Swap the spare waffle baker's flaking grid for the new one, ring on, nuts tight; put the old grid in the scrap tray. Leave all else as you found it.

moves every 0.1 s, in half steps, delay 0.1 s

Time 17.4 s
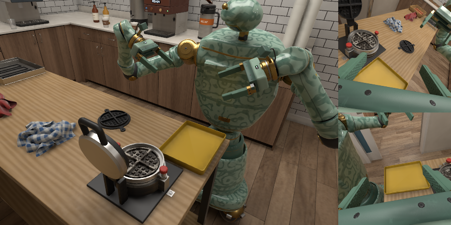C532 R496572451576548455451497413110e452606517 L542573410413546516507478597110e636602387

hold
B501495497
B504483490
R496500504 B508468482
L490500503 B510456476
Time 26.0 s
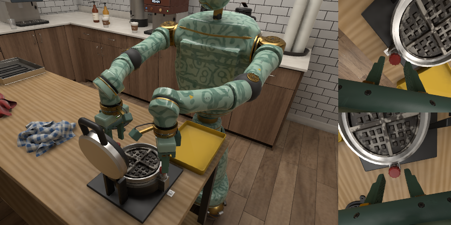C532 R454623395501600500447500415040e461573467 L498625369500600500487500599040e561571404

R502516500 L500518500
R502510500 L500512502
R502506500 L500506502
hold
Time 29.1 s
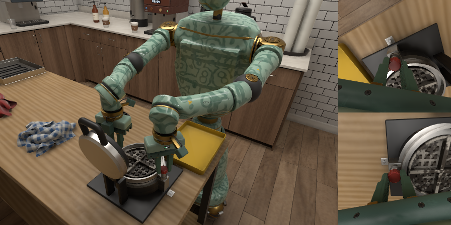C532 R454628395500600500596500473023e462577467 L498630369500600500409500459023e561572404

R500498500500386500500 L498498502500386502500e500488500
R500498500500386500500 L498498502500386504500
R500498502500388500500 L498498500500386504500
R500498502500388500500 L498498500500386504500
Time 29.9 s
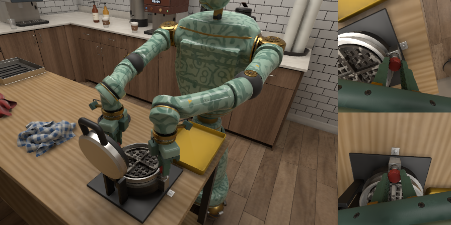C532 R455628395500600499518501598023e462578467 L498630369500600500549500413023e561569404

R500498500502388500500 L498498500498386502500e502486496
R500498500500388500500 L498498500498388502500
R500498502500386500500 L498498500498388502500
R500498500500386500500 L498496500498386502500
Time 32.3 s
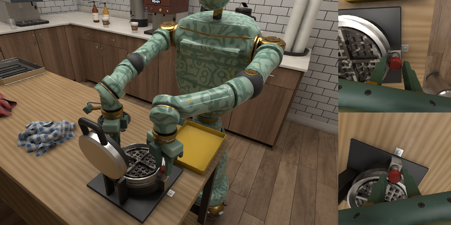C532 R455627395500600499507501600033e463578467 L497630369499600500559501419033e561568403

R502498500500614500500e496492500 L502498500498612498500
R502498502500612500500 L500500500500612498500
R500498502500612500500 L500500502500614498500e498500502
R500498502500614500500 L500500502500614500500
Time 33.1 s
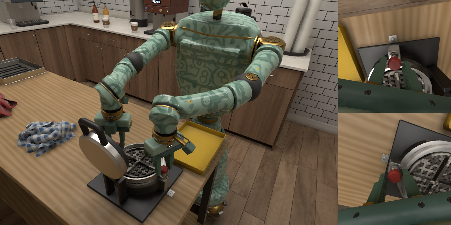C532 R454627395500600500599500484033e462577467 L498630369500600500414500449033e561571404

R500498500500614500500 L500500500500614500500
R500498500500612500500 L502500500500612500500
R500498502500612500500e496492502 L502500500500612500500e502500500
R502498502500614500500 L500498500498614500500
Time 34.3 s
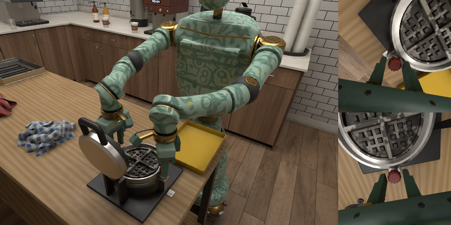C532 R455627395501600500447500415033e462575467 L497629369500600500487500599033e561574405

R500498502500482502500 L502498500500480500500
R500498500500460500500 L500498500500458500500
R500498500500426500500 L500498500500428500500
R500498500500400500500 L500498500500402502500e505492494
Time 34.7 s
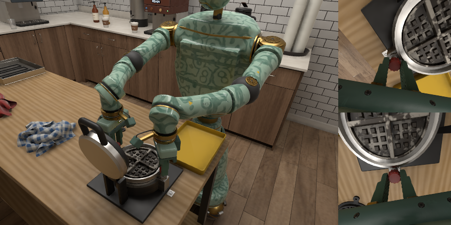C532 R455627395500600500460500409023e462576467 L497630369500600500472500596023e561574405

R500498500500390500500 L500498502500390502500
R500498500500388500500 L500498502500386502500
R500498500500386500500 L500498502500386502500
R500498500500386500500 L500498502500386502500
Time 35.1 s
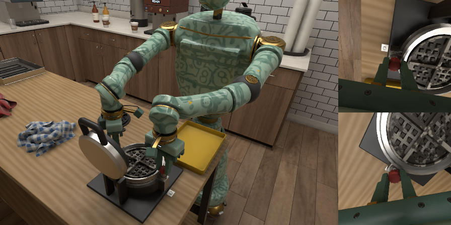C532 R455627395500600500544500410023e462577467 L498630369500600500408500540023e561573404

R500498500500386498500 L500498502500388502500
R500498500500386498500e498496500 L500498502500388502500e504490496
R500498500500386500500 L500498502500386502500
R500498500500386500500 L498498502500386504500
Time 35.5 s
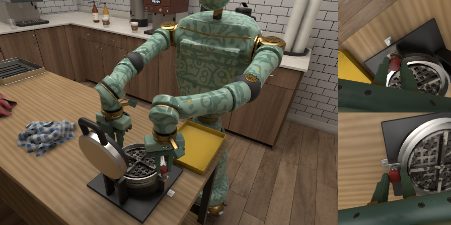C532 R455627395500600500593500463023e462577467 L498630369500600500405500470023e561572404

R500498500500388500500 L498498502500386504500
R500498500500388500500 L498498502500386502500
R500498500500386500500 L498498502498386502500
R500498500500386500500 L498498500498386502500e504488496
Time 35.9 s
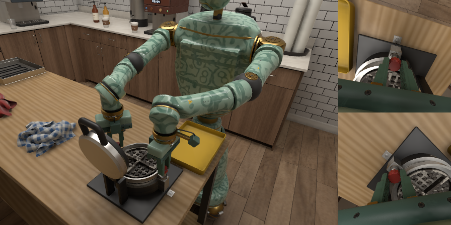C532 R455627395500600500585500553023e463578467 L498630369500600500468500405023e561570404

R500498500500386500500 L498498500498388502500
R500498500500386500500 L498498500498388502500
R500498500500386500500 L498498500498386502500
R500498500500386500500 L498498500498386502500
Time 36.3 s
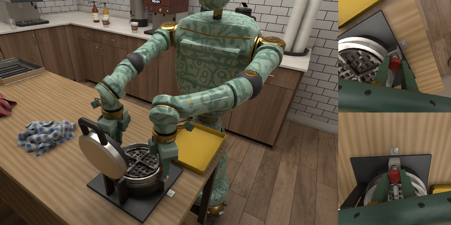C532 R455627395500600499528501596023e463578467 L498630369500600501539500408023e561569403

R500498500500386500500 L498498500498386502500
R500498500500388500500 L498498500498386502500e502486498
R500498500500388500500 L498498500498386502500
R500498500502386500500 L498498498498388502500
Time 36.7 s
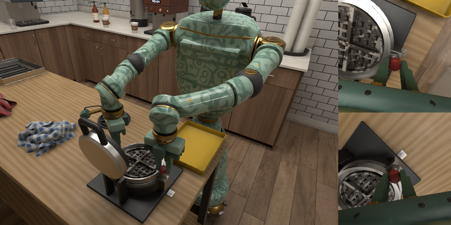C532 R455627395500600499448501585023e463579467 L498629370500600500595500468023e561567403

R500498500502386500500 L498498498498388502500
R500498500500386500500 L498498498498386502500
R500498500500386500500 L498498498498386502500
R500498500500394500500e498494500 L498498498498394504500e504484496
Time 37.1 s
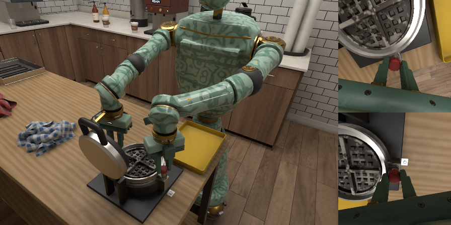C532 R455627395500600500402500519023e464579467 L498629370501600501588499548023e561565404

R500498500500434500500 L500498498498432502500
R500498500500476500500 L500498500498474502500
hold
R500498500500500500500
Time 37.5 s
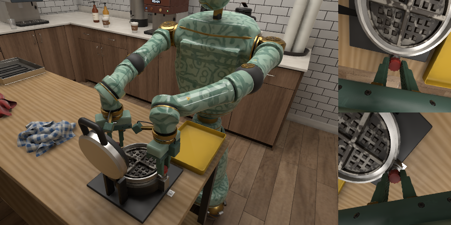C532 R455627395500600500405500469023e463578467 L498629369500600501553500585023e561563403

hold
R500498500500504500510 L500498500498504502510
R500498500500520500500 L500498500498520500500
R500498500500542500500 L500498500498542500500
R500498500500574500500 L500498500500574500500
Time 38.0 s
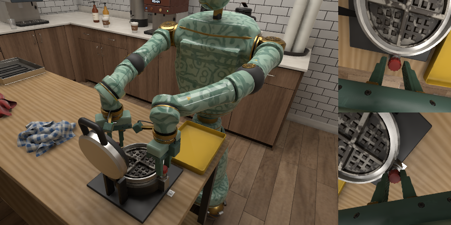C532 R455627395500600500404500474023e463578467 L498629369500600500558500582033e561564403

R500498500500600500500 L500498498500598500500
R500498500500614500500 L500500500500610500500
R502498500500616500500 L500500502498614500500
R502498502500614500500 L502500502498614500500
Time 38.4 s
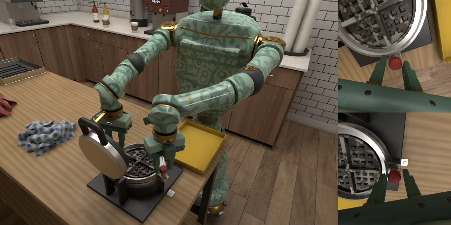C532 R454627395501600500412501548033e463578467 L497629369499600500598500520033e562566403

R502498502500612500500 L502498500500612498500
R500500502500614500500e496494502 L500500500500614498500e496502504
R500500502500614500500 L498498502500614498500
R500498502500614500500 L500498502498614498500
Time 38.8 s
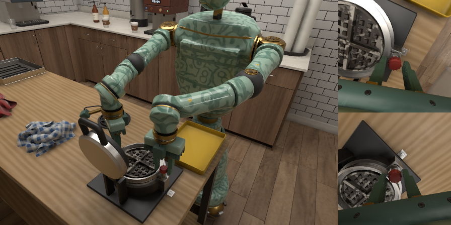C532 R455627395501600499466501594033e463578467 L497629369499600500586501449033e561567403

R502498502500614500500 L502500502498614500500
R500500500502612500500 L502500500500612500500
R500500500502612500500 L502500500500612498500
R502498500500614500500 L500498502500614498500
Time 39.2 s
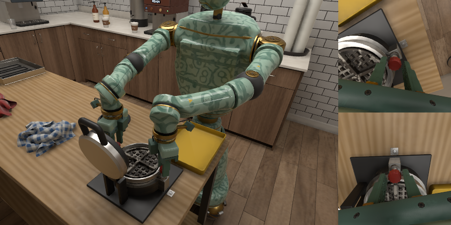C532 R454627395500600500546500589033e463578467 L498629369499600500521500402033e562569403

R502498502500614500500 L500498502498614500500
R500498502500614500500e492496503 L500498502498614500500e502502498
R502498502500612500500 L502500500498612498500
R500498502500612500500 L500498500500612498500
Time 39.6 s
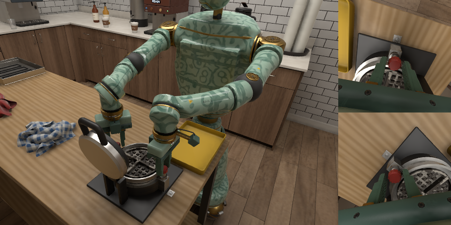C532 R455627395500600500597500525033e463577467 L497629369499600500441499419033e562571403

R500498502500614500500 L500498502500612498500
R500498500500614500500 L500498500500614500500
R500498500500612500500 L502500500500614500500
R500498502500612500500 L502500500500612500500
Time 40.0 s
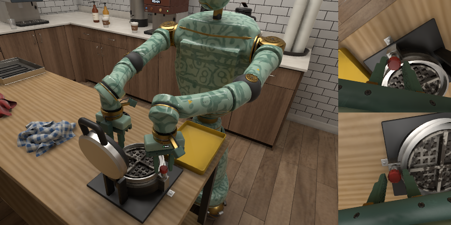C532 R454627395500600500577500437033e462576467 L497629369500600500400500499033e561573404

R502500502500614500500 L500498502498612500500e502500498
R502500502500614500500 L500498502498614500500
R502498500500614500500 L502498500498614498500
R500498500500612502500e494492501 L502500500500612498500
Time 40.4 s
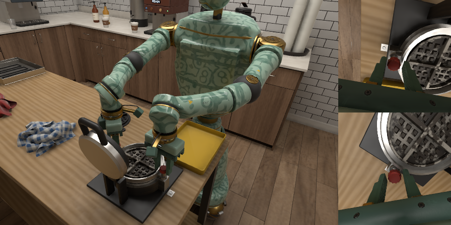C532 R455627395501600500516500401033e462576467 L497629369499600500425500566033e561573404

R500498500500606502500 L500500500500606500500
R500500502500566500500 L500500502500568500500
R502498500498524500500
R502498502498504500500
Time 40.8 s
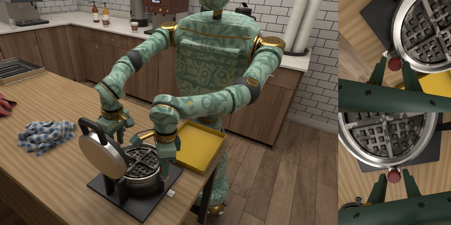C532 R455627395500600500448500415033e461575467 L497629369500600500487500599033e561574404

R500498502500500500500
L500498500
L500498500500500500500
hold
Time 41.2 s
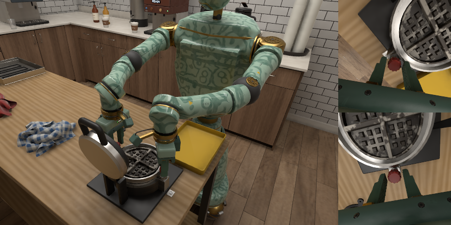C532 R454627395500600500447500415033e461575467 L497629369500600500486500599033e561574405

R500498500500496500467 L502498502500496500467
R502498500500480500500 L502498502500480500500
R502498500500460500500 L502500500500460500500
R500498500500428500500 L500500502500428500500
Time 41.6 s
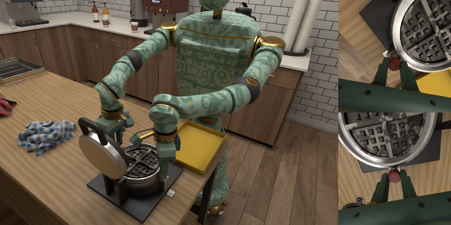C532 R454627395500600500452500412023e461575467 L497629369500600500481500598023e561574404

R500498500500400500500 L500500502500402502500e500490498
R500498500500388500500 L500500502500388502500
R502498500500386500500 L500500502500386502500
R502498500500386500500 L500500502500388502500
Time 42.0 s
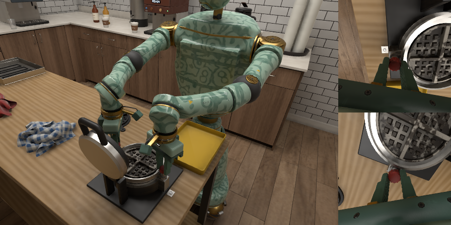C532 R454627395500600500515500401023e462576467 L497629369500600499425500566023e561573404

R502498500500386500500 L500500502500388502500
R502498500500388498500 L500500502500386502500
R502498500500386498500 L500500502500386504500
R500498500500386500500 L500500502500386504500e507492493
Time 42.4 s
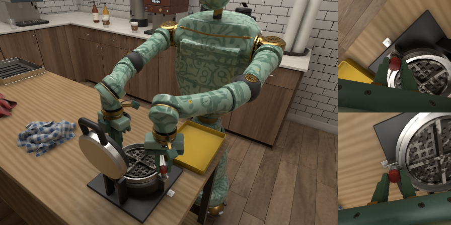C532 R455627395500600500588500453023e463577467 L498629369501600500402500479023e561572404

R500498502500386500500 L498498502500386504500
R500498502500388500500 L498498502500386502500
R500498502500388500500 L498498502500388504500
R500498500500386500500 L498498500500388504500
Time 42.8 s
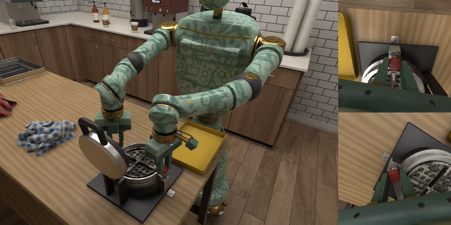C532 R455627395500600499594500534023e463578467 L498629369501600500450500414023e561570404

R500498500500386500500 L498498500500386504500
R500498500500388500500 L498498500500386502500e504488496
R500498500500386500500 L498498500498388502500
R500498500500386500500 L498498500498386502500
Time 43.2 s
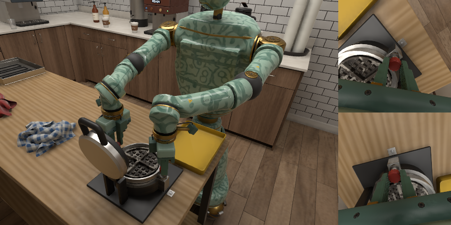C532 R455627395500600499548501588023e463578467 L498629369500600500520500402023e561569404

R500498500500386500500e500494500 L498498500498386502500
R500498500500386500500 L498498500498386502500
R500498500500388500500 L498498500498388502500
R500498500500388500500 L498498500498388502500
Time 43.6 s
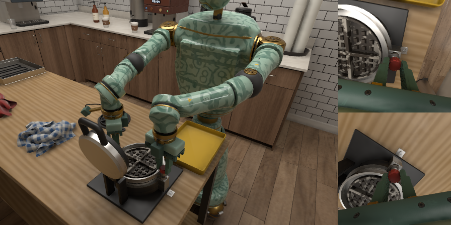C532 R455627395500600499457501590023e463578467 L498629369500600500591500458023e561567403

R500498500500386500500 L498498500498386502500e502486496
R500498500500386500500 L498498500498386502500
R500498500500386500500 L498498498500386502500
R500498500500386500500 L498498498500388504500
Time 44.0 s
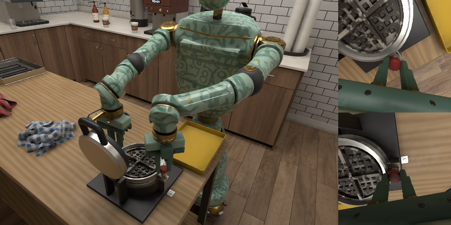C532 R455627395501600500404501529023e463579467 L498629369500600500592500539023e561565403

R500498500500394500500 L500498500498396502500
R500498500500434500500 L500498500498432502500
R500498500500474500500
hold
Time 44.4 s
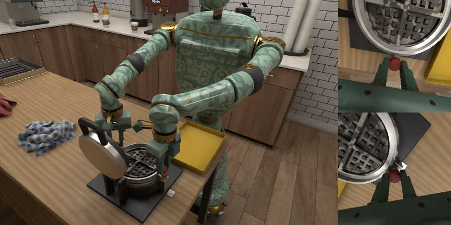C532 R455627395501600500405500469023e463579467 L498629369500600500553500585023e561564403

hold
R500498500500520500510 L500498500498520502510
R500498500500544500500 L500498500498544502500
R500498500500576502500 L500498498500574500500e500500502
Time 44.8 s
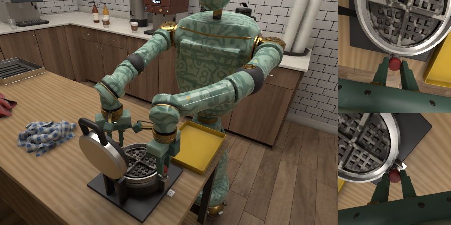C532 R454627395501600500403501477033e464579467 L498629369500600500561500579033e562564403

R500500500500600502500 L500500500500600498500
R500500502500612500500e496494502 L500498502500612500500
R502500502500614500500 L502500502500612500500
R502498500500614500500 L502500500498612498500
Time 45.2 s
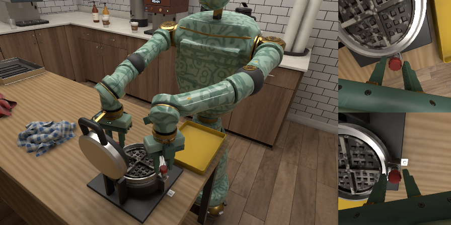C532 R454627395500600500407500538033e463578467 L497629369499600500596500529033e561565403

R502498500500612500500 L500500500498614498500
R500498502500612500500 L500498500500614498500
R500498502500614500500 L500498502500612500500
R502498502500614500500 L502498502500612500500
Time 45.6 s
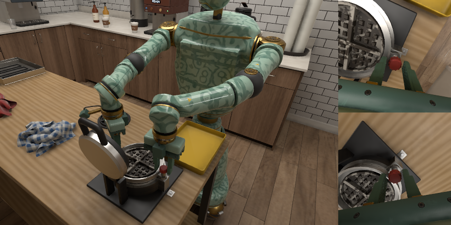C532 R454627395500600500466500594033e463578467 L497629369500600500586500449033e561568403

R502498500500614500500 L502500500498614498500e500502500
R500500500500612500500 L500500500498614498500
R500500502500612500500e494492499 L500498500500614498500
R502498502500614500500 L502500502500614498500
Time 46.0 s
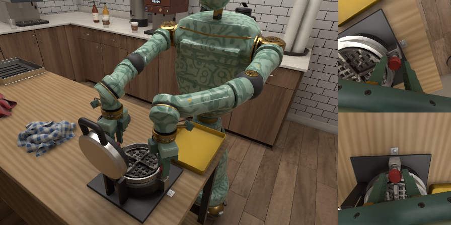C532 R454627395500600499546500589033e463578467 L497629369500600500521500402033e562569403

R502498502500614500500 L500498502500612500500
R500498502500614500500 L500498500500612500500
R500498502500612500500 L502500500500612500500
R500498502500612500500 L502500502498614500500
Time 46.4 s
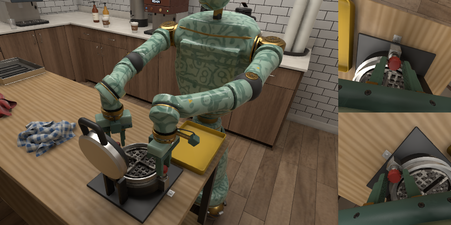C532 R455627395500600499597500525033e462577467 L497629369500600500442500419033e561571404

R500500500500614500500 L500498502498614500500e500500498
R500498500500614500500 L500498500498614498500
R500498502500614500500 L500498500498614498500
R502498502500612500500 L502500500500612500500
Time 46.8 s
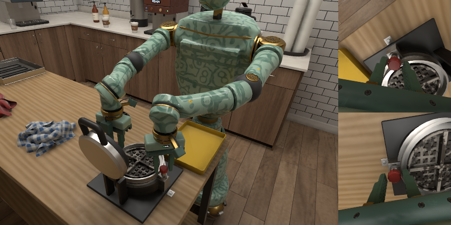C532 R454627395500600500584500445033e462577467 L497629369500600500401500489033e561571404

R502500500500612500500 L500500502500612500500
R502498500500614500500e496492502 L502500500500614498500
R500498502498614500500 L500498502500614498500
R500498502498614500500 L500498500500612500500
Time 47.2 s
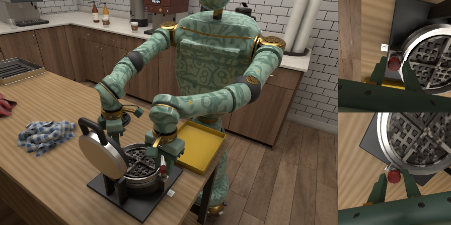C532 R455627395500600500516500401033e462576467 L497629369500600500425500566033e561573404

R502500502500604500500 L500498502500604500500
R502498500500566500500 L502500502500568500500
R500498500500526500500
L500498500
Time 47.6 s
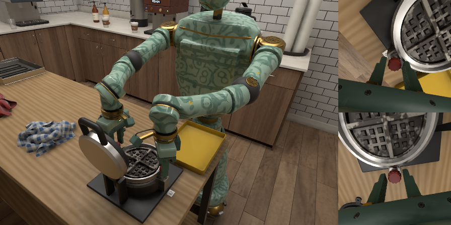C532 R455627395500600500447500415033e461575467 L498629369500600500487500599033e561575405

hold
hold
R502498502500480500467 L500498502500480500467
R502500502500456500500 L500498502500456500500e502490498
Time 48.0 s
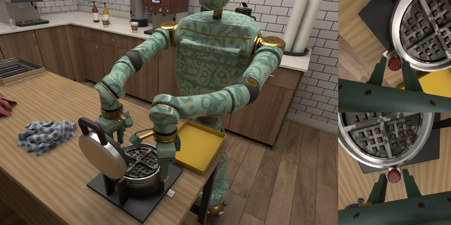C532 R454627395500600500447500415033e461575467 L497629369500600500486500599033e561574405

R500500500500426500500 L500498502500426500500
R500500500500402500500 L500498500500402502500
R500500500500390500500 L500498500500390502500
R500500500500386500500 L500498502500386502500
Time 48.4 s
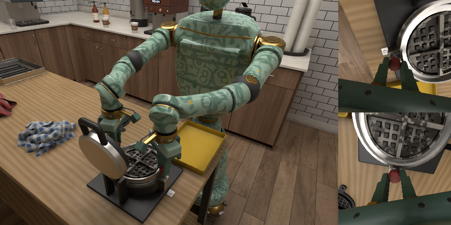C532 R455627395500600500504500400023e462576467 L497629369500600500433500574023e561573404

R500500500500386500500 L500498502500386500500
R500500500500386500500 L500498502500386502500
R500500500500386500500 L500498502500388502500e504490496
R500500500500386500500 L500498502500388502500
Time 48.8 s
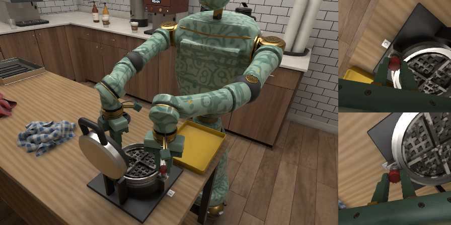C532 R455627395500600500577500436023e462577467 L498629369500600500400500500023e561572404

R500500500500388500500 L500498502500386502500
R500498500500388500500 L498498502500386502500
R500498500500386500500 L498498502500388502500
R500500500500386500500 L498498502500386504500
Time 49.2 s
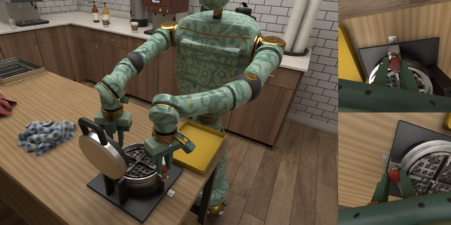C532 R455627395500600500600500503023e463577467 L498629369501600500425500433023e561571404

R500500500500386500500 L498498500498386504500e507490493
R502498500500386500500 L498498500498386502500
R500498500500386500500 L498498500498386502500
R500498500500386500500 L498498500498386502500
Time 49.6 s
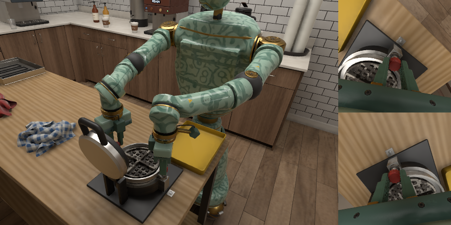C532 R455627395500600500565500576023e463578467 L498629369500600500499500400023e561569404

R500498500500388500500e498496500 L498498500498388502500
R500498500500388500500 L498498500498388502500
R500498500500386500500 L498498500498386502500
R500498500500386500500 L498498500498386502500e504486496
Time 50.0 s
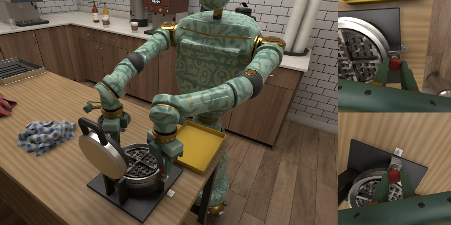C532 R455627395500600500477500597023e463578467 L498629369500600501580500440023e561568403

R500498500500386500500 L498498500498386502500
R500498500500386500500 L498498498498388502500
R500498500500388500500 L498498498498388502500
R500498500500388500500 L498498498498386502500
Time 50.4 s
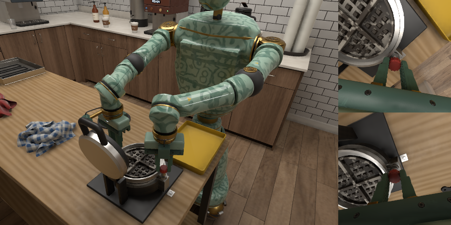C532 R455627395500600499418500557023e463578467 L498629370500600501600500508023e561566403

R500498500500386500500 L500498498498386502500
R500498500500394500500 L500498498498394502500e502484498
R500498500500434500500 L500498500498434502500
R500498500500474500500 L500498500498476502500
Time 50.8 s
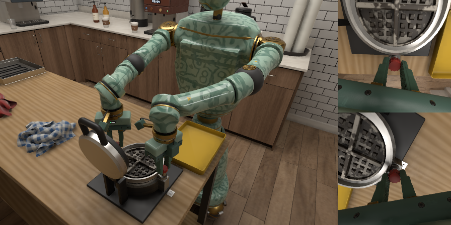C532 R455627395500600500402500480023e463579467 L498629369500600501562499578023e561564403

L500498500498496502500
hold
hold
R500498500500522500510 L500498500498520500510
